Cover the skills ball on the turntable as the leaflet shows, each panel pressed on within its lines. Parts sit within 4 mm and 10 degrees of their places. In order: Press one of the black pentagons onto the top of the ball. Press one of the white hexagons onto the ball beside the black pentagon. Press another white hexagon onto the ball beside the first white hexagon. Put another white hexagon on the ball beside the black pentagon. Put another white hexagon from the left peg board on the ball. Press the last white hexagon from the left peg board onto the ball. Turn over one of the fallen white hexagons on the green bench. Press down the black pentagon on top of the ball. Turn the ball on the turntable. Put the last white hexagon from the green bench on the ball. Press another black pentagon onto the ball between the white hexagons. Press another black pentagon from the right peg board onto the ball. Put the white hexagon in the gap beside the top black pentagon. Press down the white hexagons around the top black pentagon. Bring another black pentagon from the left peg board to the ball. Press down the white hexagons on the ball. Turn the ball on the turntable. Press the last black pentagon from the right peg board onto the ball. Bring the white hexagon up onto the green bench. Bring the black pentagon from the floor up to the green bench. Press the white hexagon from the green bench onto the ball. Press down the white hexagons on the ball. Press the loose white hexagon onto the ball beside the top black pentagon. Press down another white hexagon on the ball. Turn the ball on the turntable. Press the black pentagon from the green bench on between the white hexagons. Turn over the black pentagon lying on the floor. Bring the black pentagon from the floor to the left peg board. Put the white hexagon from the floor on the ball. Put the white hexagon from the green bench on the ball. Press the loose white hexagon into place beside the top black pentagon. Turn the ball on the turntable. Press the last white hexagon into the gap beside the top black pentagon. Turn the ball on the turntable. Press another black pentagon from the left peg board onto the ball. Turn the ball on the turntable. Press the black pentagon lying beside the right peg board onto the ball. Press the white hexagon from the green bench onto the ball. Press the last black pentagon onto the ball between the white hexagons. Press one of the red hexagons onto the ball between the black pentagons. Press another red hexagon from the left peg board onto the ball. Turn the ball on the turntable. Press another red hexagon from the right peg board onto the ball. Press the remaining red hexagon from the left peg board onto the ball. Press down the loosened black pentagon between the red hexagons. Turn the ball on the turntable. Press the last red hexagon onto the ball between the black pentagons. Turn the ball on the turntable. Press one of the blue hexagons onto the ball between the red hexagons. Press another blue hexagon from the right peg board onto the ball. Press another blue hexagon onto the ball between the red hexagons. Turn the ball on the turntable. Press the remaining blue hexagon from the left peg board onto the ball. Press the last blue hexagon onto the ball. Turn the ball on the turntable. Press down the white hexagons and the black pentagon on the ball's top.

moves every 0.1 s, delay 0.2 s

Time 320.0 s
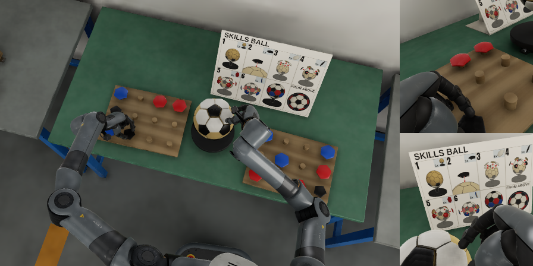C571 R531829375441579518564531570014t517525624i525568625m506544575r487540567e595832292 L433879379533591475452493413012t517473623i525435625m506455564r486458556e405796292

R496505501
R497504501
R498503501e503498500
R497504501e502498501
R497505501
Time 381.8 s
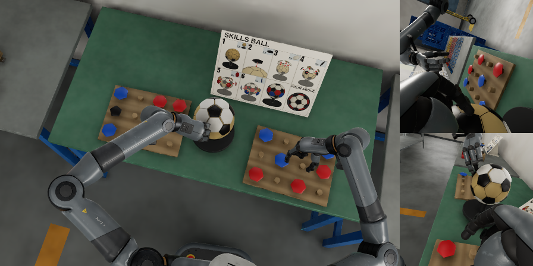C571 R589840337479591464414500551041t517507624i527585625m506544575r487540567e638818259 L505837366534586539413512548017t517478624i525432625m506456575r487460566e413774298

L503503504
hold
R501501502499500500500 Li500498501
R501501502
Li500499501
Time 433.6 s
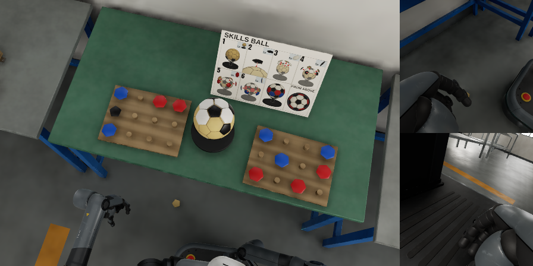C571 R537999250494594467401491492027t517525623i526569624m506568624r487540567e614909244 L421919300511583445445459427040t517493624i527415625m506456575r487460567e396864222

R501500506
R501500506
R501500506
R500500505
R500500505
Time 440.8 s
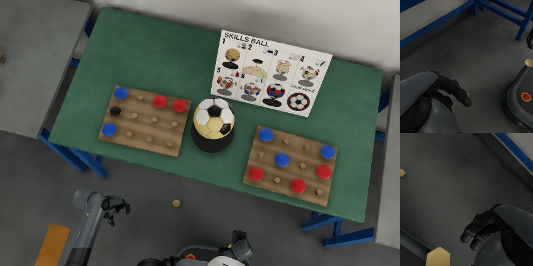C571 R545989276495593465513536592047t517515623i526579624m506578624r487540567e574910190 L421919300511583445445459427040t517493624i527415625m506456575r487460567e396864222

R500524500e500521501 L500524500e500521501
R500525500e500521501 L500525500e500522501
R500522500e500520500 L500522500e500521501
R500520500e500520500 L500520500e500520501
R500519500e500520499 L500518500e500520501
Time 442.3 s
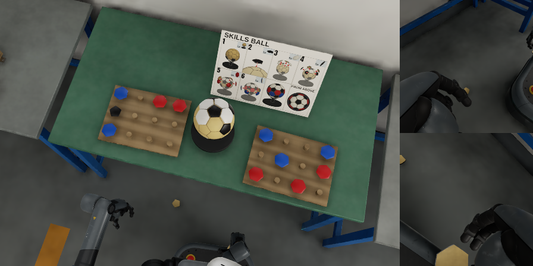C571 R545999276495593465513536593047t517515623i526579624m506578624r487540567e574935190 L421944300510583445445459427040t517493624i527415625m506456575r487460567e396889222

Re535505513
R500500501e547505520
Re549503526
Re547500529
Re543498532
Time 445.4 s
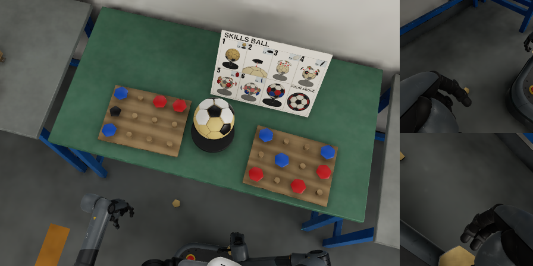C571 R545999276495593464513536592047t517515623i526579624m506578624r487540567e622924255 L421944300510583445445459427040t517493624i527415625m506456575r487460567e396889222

R500500500499500500500i500500501m500499500
R500499499498500500500t500504500i500498500m500498500r500500499
R500500499498500500500i500496500m500496500r500500501
R500500499498500500500t500500501i500498500m500499501r500500501
Rt500502500i500498500m500498500r500500499
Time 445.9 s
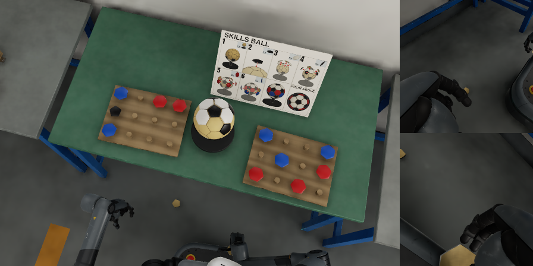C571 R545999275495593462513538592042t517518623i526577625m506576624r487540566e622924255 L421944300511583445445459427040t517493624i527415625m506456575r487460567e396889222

R500500500499500501500t500501500i500498500m500498500r500500499
Rt500503500i500498500
R500500500t501506499i500497499m500497499r500500499
Rt500501500i500499500m500499500r500500501
Rt500499500
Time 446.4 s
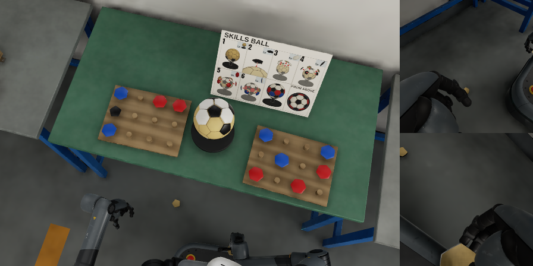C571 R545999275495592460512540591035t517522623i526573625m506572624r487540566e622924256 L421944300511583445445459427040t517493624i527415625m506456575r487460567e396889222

hold
R500499499503499500500
R499499497507498500500e500501497
R499499496509498499500
R500498497510499499500
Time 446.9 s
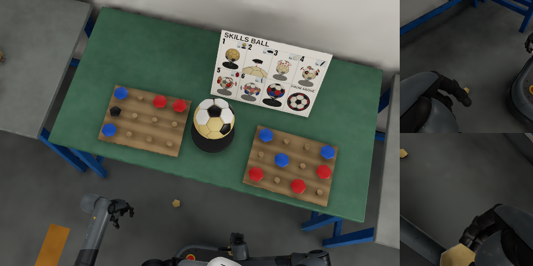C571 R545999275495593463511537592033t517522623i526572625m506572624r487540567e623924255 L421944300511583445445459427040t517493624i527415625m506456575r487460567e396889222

R500497497511500499500
R500498496511500498500
R499498495511500498500
R499498495511500499500
R499498494511500499500
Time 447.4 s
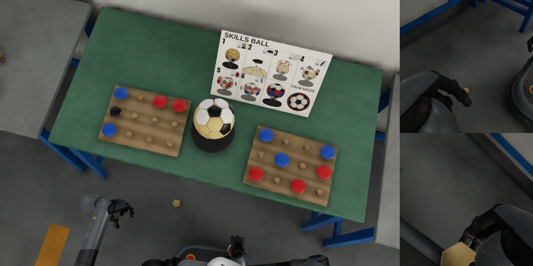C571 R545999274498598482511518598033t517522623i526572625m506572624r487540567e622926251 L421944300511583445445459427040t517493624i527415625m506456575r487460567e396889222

R499498495510500499500
R499499496507500499500e497503497
R500500497504500499500e497502500
R500500499502500500500
hold
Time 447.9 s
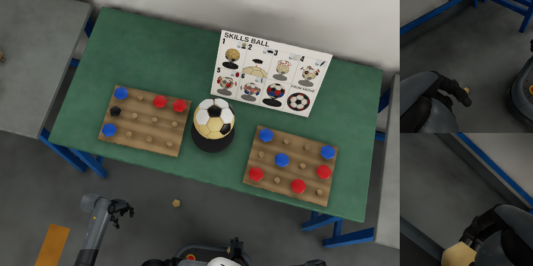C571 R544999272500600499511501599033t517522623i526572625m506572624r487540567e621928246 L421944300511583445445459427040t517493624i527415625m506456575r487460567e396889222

hold
R500498499
R500497498
R500497497
R500496497
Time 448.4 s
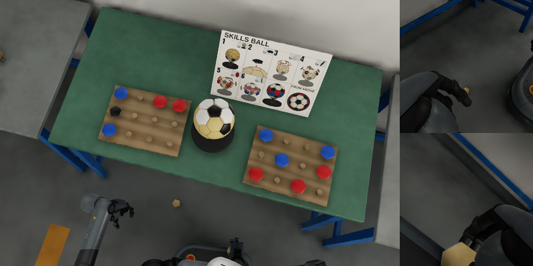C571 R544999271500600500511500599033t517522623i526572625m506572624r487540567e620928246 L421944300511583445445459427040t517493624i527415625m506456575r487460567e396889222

R499494496
R499494495
R499494494
R499494493
R499494493
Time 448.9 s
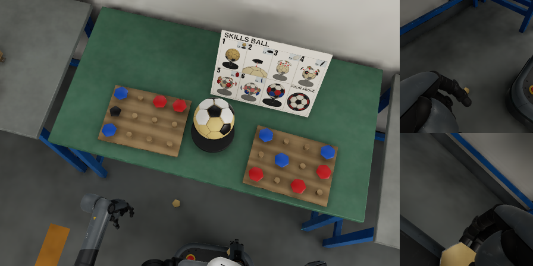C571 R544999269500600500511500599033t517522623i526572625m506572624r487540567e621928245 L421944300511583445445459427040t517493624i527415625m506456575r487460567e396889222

R499495495
R500498497
hold
R500500500
hold
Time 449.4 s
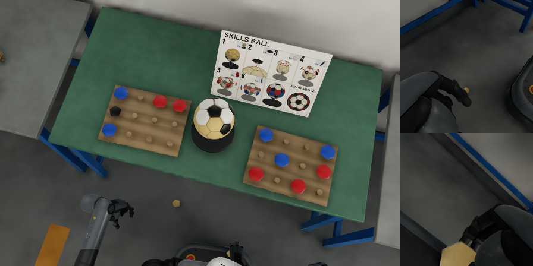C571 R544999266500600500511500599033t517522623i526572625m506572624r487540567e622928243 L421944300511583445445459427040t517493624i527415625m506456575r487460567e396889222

hold
R500501499
R500502498
R500503498
R500504497
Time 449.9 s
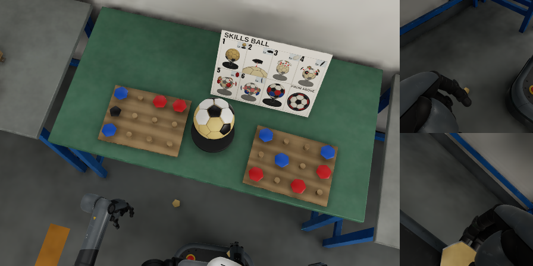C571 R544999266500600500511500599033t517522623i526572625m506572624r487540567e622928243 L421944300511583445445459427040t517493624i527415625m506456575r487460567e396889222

R499505497
R499506497
R500506497
R500505497e498502502
Re498501503
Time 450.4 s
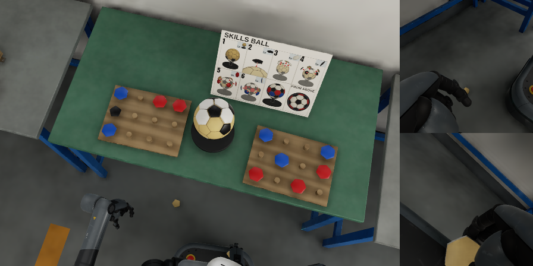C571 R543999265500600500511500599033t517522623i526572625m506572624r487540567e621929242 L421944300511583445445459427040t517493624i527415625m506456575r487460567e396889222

hold
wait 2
Rt500501500
R500500501t500505500i500498500m500498500r500500499
Rt500502500r500499500
R500501501t500504500i500495500m500495500r500499500
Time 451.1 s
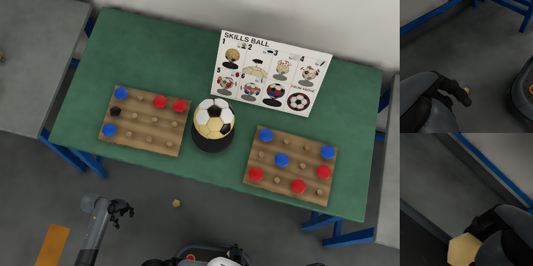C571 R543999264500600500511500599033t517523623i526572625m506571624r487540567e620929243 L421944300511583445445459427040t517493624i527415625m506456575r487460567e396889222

R500501501t500504500i500495500m500495500r500500501
R500500501i500495500m500495500r500501500
Rt500503500i500495500m500495500
Rt500503500i500495500m500496500
Rt500499500i500499500m500499500
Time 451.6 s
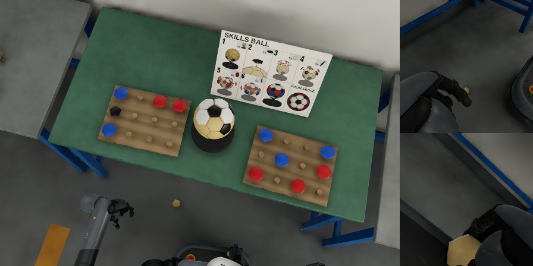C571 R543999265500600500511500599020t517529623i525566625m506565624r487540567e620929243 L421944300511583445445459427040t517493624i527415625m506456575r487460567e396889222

Rt500504499i500498499m500498499r500500499
Rt500501500i500499500m500499500r500499500
Rm500499500
Rt500504499i500498500m500498500r500500499
Rt501509498i500495499m500495499r500500497
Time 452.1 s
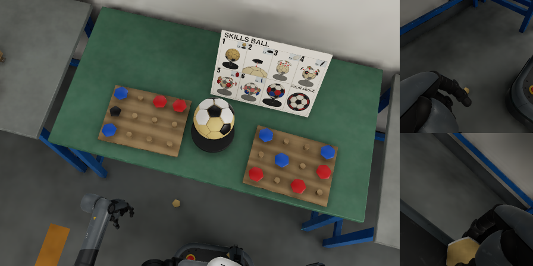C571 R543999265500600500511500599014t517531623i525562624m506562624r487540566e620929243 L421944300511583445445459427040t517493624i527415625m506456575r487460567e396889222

Rt500503500i500497500m500498500r500501500
Ri500499500r500500501
Rt499496502r500500502
Rt500499500m500499500
Rt500504499i500497500m500497500r500500499
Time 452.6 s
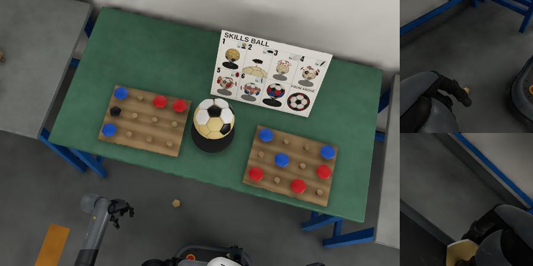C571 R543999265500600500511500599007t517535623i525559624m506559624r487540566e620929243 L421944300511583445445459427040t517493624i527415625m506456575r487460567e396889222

Rt500502499i500501500m500501500r500500501
Rt500505499i500499499m500499499r500500499
Rt500499501i500500501m500501500r500500501
Rt500499500i500499500m500499500
Rt500502499i500497499m500498499r500500498
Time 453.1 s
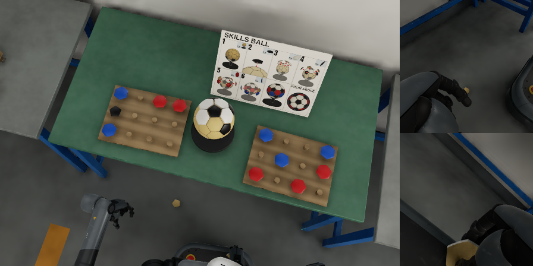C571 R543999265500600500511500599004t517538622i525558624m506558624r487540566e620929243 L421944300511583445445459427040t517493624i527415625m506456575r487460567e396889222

Rt500499501i500499500m500500501r500500501
Rt500499501i500501501r500500501
Rr500500501
hold
hold
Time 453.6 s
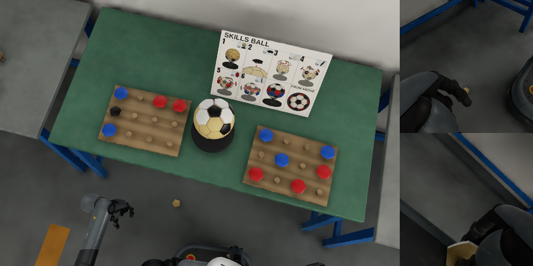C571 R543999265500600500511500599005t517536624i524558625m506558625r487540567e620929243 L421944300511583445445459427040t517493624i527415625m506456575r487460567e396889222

Rt500505500i499494500m500494500
hold
Rt500505500m500494499
Rt500503499i500497499m500499499
Rt501507497i500496498m500498498r500500498
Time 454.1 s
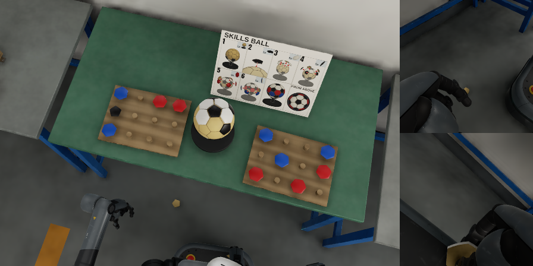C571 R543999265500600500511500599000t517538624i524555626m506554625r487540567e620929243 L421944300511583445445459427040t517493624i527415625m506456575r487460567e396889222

Rt501511495i500494497m500496497r500500497
hold
Rt501511497r500500497
Rr500500497
hold
